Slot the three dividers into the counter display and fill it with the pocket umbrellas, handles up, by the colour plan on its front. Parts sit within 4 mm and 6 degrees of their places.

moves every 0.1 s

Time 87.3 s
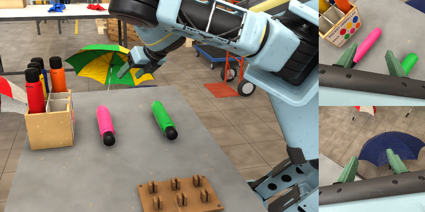C524 R485556624440564548562499578065e592524614 L477587493443572540573522565065e490515404

L537532494493514489500
L536531493493513489500e498506501
L536531493493513489500e498504504
L537531494493513488500
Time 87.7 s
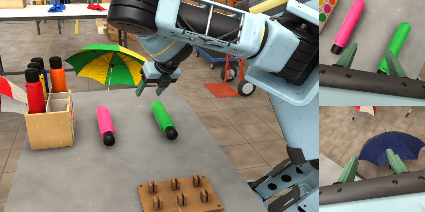C524 R485556624440564548562499578065e592524614 L493601490465584541588514546065e489518404

L535531494493513488500
L531530494494513489500
L523528495495511491500
L515526497496508493500
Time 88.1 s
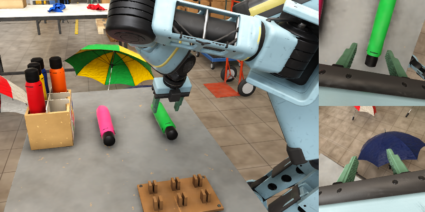C524 R485556624440564548562499578065e592524614 L507614488486592538596503528065e487523407

L508519498498504496500e496515502
L502511499499502499500e497515496
L500505500
hold
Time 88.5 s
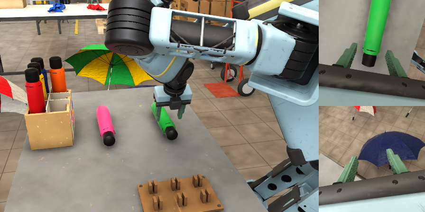C524 R485555624440564548562499578065e592525614 L509620487491593536597500524065e486529407

hold
hold
hold
L501505500
L501512500
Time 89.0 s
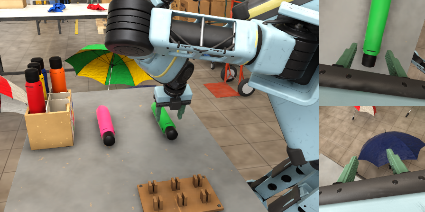C524 R485556624440564548562499578065e592525614 L509621488491593536597500524065e486530408

L500522500
L500528500501500499500
L501524500
L500516499500500500460
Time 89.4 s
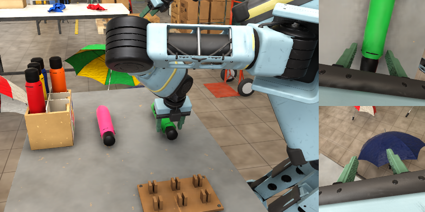C524 R485556624440564548562499578065e592525614 L509631488492593537597499524065e485539409

L500508500500500501460
L500503500500500500460
L500501500500500500460
L500501500500500500490
L500501500500500500490
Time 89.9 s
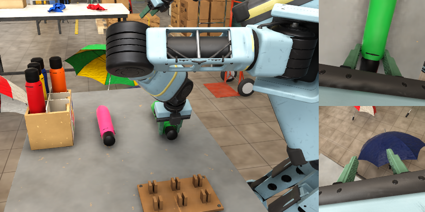C524 R485556624440564548562499578065e592525614 L509633488492593537597499524048e485541409

L500501500500500500490
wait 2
L500493500
L500484500e501483499
L497469501499502501500
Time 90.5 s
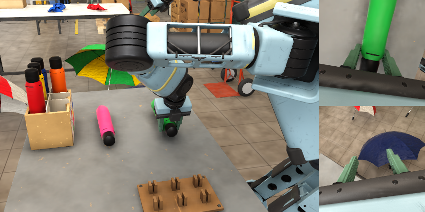C524 R485555624440564548562499578065e592524614 L509628487492593536597499524048e485537409

L494456499496504503500
L489450497493506505500
L483447496490509507500
L478447496488510508500e513459497
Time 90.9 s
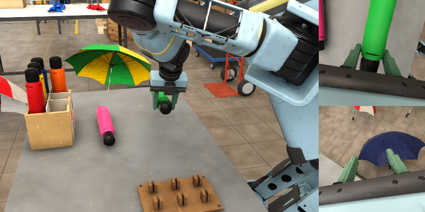C524 R485556624440564548562499578065e592524614 L503607486487596524599510512048e489516409

L475448496488510508500
L474449495489510508500e510479491
L474449495489510508500e509483493
L473449494488510508500
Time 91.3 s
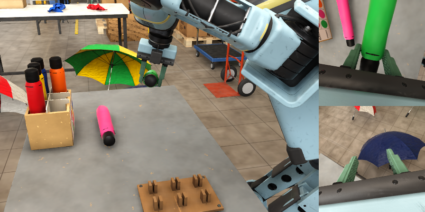C524 R485556624440564548562499578065e592524614 L492585483479597509597522493048e494506407

L473449495489510508500e508485498
L474448495489510508500e506489499
L473449494488510508500e504492502
L473452495488510508500e503494505
